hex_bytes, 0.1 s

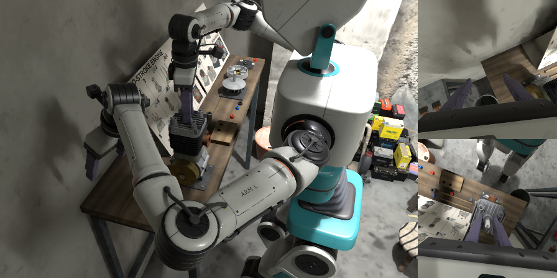R -61 572 782, 0 100 0, -7 0 -100, 30. L -261 595 603, -35 91 23, 54 0 84, 93. Base. Camera 824, 0 65 76, 100 0 0

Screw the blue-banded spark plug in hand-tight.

800800800800800800FFF800800800800800800466800800800
